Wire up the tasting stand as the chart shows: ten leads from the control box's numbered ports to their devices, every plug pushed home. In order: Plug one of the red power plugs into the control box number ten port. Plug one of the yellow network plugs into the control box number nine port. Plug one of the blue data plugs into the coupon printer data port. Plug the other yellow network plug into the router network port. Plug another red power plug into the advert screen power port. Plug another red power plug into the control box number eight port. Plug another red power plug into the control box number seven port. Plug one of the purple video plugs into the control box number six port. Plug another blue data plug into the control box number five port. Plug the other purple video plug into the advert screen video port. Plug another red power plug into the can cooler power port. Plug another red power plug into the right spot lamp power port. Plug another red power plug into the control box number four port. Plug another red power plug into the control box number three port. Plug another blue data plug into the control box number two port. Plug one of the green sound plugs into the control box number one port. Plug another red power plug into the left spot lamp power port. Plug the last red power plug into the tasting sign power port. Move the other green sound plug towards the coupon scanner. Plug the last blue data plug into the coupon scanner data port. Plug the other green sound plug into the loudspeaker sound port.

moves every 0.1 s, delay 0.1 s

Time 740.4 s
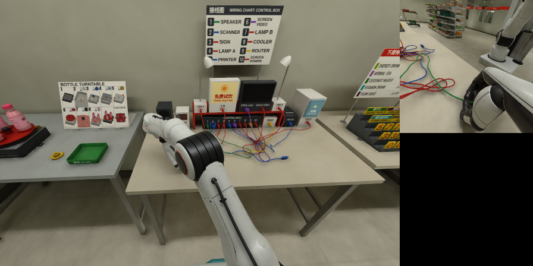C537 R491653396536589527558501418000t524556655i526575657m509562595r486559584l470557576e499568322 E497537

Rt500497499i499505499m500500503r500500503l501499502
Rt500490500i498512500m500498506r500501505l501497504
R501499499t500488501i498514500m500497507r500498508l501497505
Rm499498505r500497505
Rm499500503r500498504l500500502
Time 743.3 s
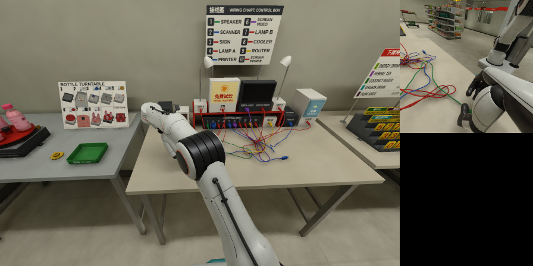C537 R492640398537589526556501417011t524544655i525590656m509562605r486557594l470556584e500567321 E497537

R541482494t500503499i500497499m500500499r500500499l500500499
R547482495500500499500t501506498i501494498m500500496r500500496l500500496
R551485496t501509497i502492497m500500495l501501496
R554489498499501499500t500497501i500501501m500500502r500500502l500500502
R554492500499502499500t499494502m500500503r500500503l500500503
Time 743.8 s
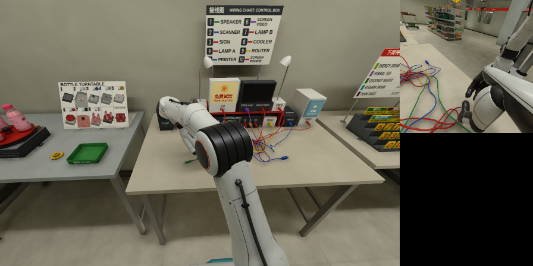C537 R515632396538589526556501417000t525552652i526583654m509562600r486557590l470556581e511555315 E497537

R554494502500502499500r500500503
R551495502501502499500m500500502l501500501
R544495501501503499500
R534496500501504499500
R518498500
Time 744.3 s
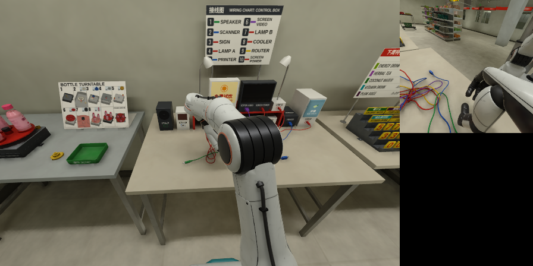C537 R541629397539588525553501415009t524544655i525588656m509561605r486557594l470556585e522549311 E497537

hold
R501499499
hold
R503499499t500498500i499503500
R511500499500503500500
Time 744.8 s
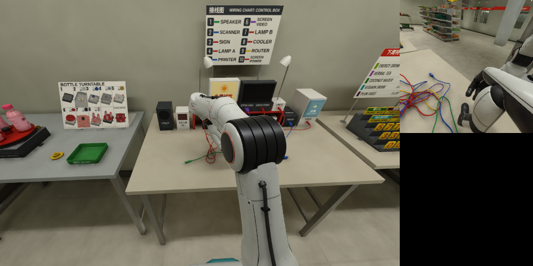C537 R545629397540588525551501414009t524544655i525588656m509561605r486557594l470556585e524549311 E497537

R523501499500505500500
R537502499499507500500
R546502499498509500500
R552503500498511500500
R554505501498511500500
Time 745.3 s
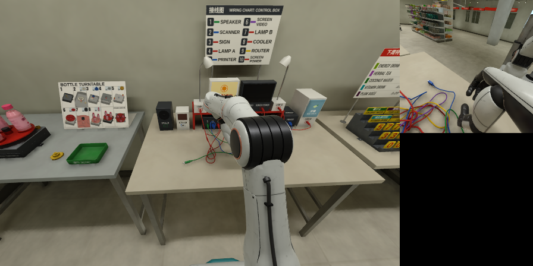C537 R559630397543588519542499409012t524543655i524591656m509561606r486557594l470556585e529551314 E497537

R554508504499511500500
R553510506500510499500
R553513508500510499500
R552516510500509500500
R551517511501508500500
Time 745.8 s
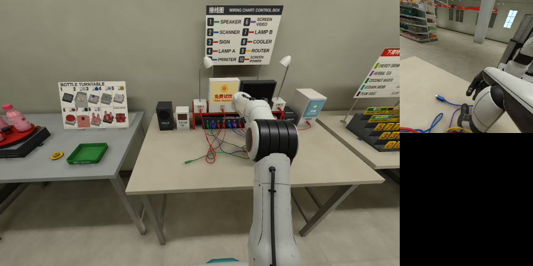C537 R591636399545589507520497402012t524543655i524591656m509561606r486557594l470556585e541559325 E497537

R548517511502507499500
R541514510503506499500
R531511508503504499500
R517505504503502499500
hold
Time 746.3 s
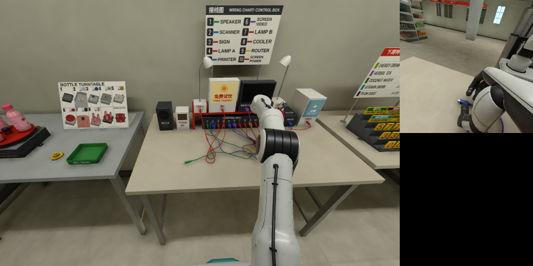C537 R612643404545589503508499400012t524543655i524591656m509561606r486557594l470556585e553574336 E497537

R498497500501499499500
R498498500
hold
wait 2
R499499499
R498499499
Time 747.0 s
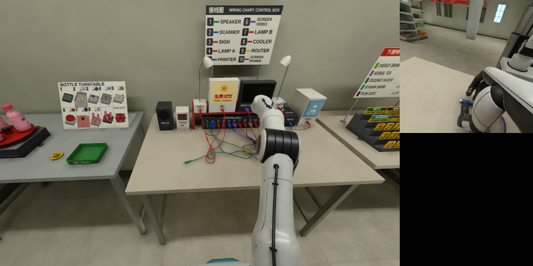C537 R613644405546589504508500400012t524543655i524591656m509561606r486557594l470556585e553574336 E497537

hold
hold
hold
R500501498
R501503496500499501500
R501504495
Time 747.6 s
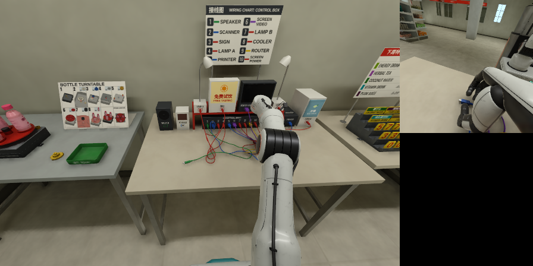C537 R613644404546589504509500400012t524543655i524591656m509561606r486557594l470556585e553574336 E497537

R501504495500499502500
R501505495500499502500
R502504495
R501504495500499501500
R501503496500498501500
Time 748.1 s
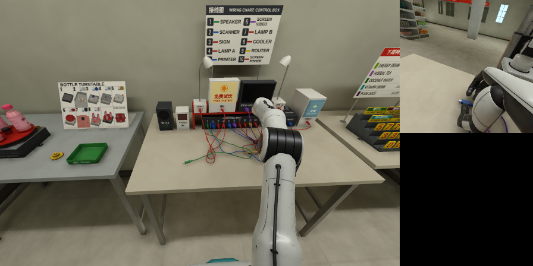C537 R614647402543590505510500401012t524543655i524591656m509561606r486557594l470556585e554572334 E497537

R500503496500499501500
R500503497
R500503498
R500503498
R500501496
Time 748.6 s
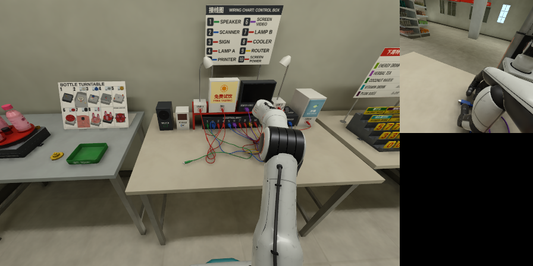C537 R614649401542590505512500401012t524543655i524591656m509561606r486557594l470556585e554571333 E497537

R501499494
R501498493
R501499493
R501499493
R500499494
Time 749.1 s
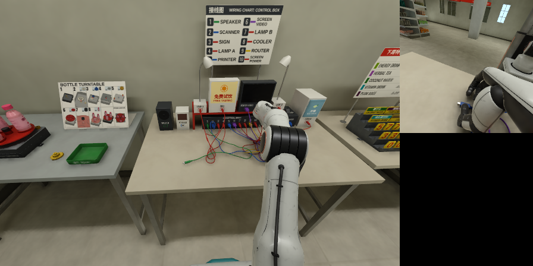C537 R614650399542590505512500401012t524543655i524591656m509561606r486557594l470556585e554568331 E497537

R500498495
R500498495
R500497497
R499496500
R499495501
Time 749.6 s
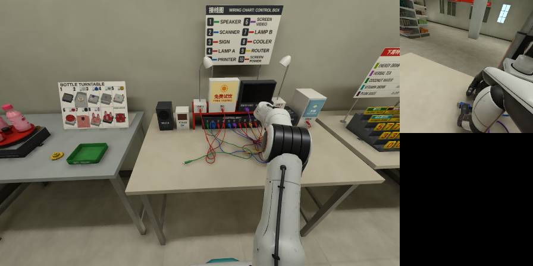C537 R615649396542590505512500401012t524543655i524591656m509561606r486557594l470556585e554566330 E497537

R500495501
R500496503
R499497505
R498498506
R498498505
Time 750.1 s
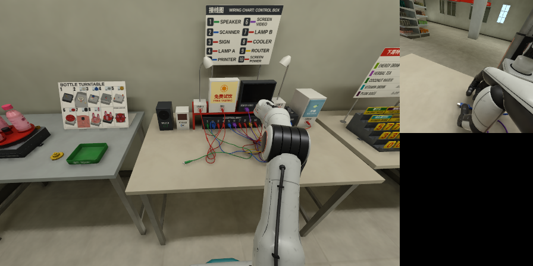C537 R614647398542591505512500401012t524543655i524591656m509561606r486557594l470556585e554568331 E497537

R500498503
hold
R500499499
hold
R499499500
R498499504501498500500
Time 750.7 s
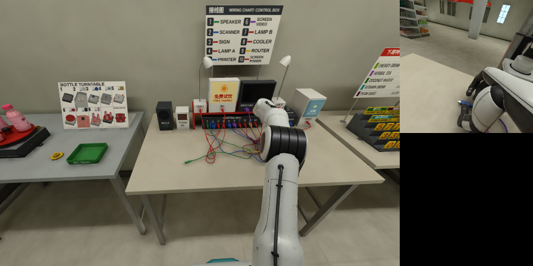C537 R614647400542590505512500401012t524543655i524591656m509561606r486557594l470556585e554569332 E497537

R497498508501496500500
R498498506
hold
R500499499
hold
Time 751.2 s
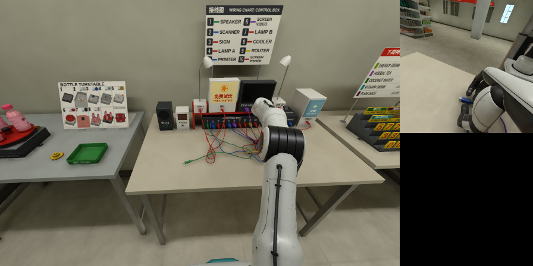C537 R613647403542590507515501401012t524543655i524591656m509561606r486557594l470556585e553570332 E497537

hold
hold
R500500501
R500500503
R500501504499499500500
R501500504
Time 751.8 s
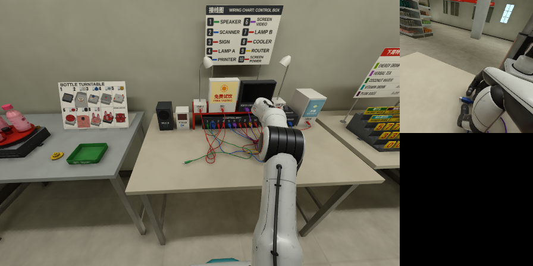C537 R613647403542590507515501401012t524543655i524591656m509561606r486557594l470556585e553570333 E497537

R501501503
R500502502
R500502501
R500502499
R500503499
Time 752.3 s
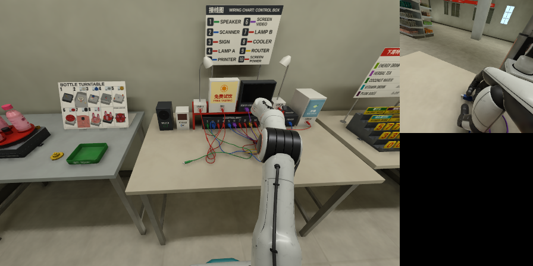C537 R614648405542591507516500401012t524543655i524591656m509561606r486557594l470556585e553573335 E497537

R500503499
R500502499
R499503499
R500499499
hold
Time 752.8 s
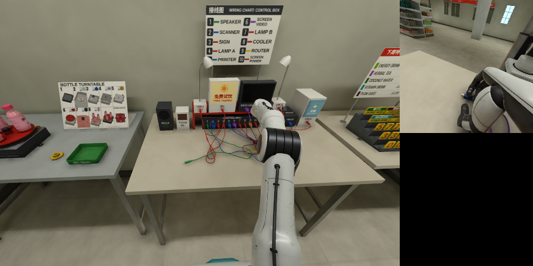C537 R614649405542590507516500401012t524543655i525590655m509561606r486557594l470556585e553573335 E497537

Ri500501501
Ri500500501
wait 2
R500499498
R500499497
R500499497
R500499496
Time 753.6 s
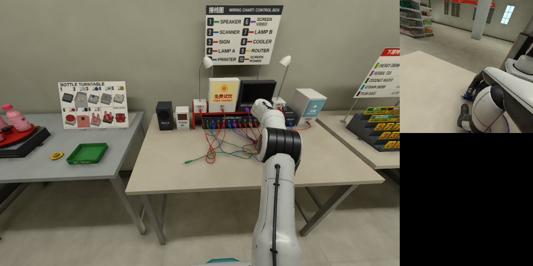C537 R614649405542591507516500401012t524542655i525590657m509561606r486557594l470556585e553572334 E497537

R501498495i499501500
R501498494
R501499494
R501500493
R501500493
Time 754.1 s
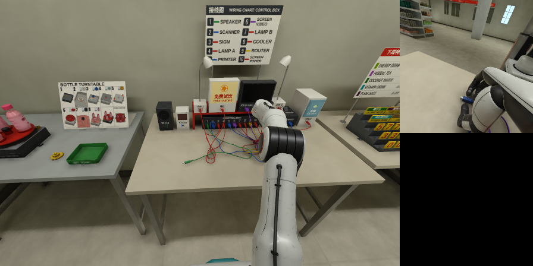C537 R614649402542590507516500401013t524542655i524592657m509561606r486557594l470556585e553570333 E497537

R501501494i500499500
R501502495
R501502495
R500501496
R500501497
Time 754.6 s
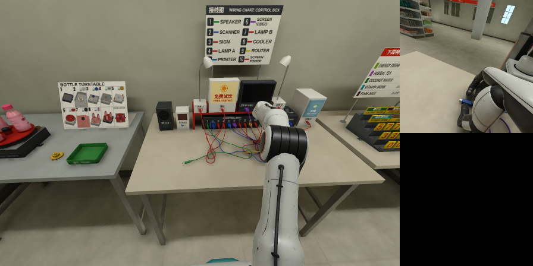C537 R615650400542591507517500401013t524542655i524591657m509561606r486557594l470556585e554568331 E497537

hold
hold
hold
R499500499500501500500
R497501499
R496502499500501499500
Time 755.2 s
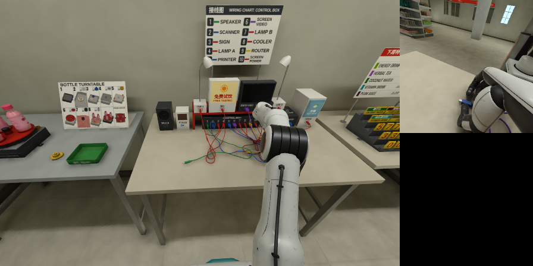C537 R615651399542591507516500401013t524542655i524591657m509561606r486557594l470556585e554568331 E497537

R495502500501501499500
R497502500
R499502499
R499504499
R500504499
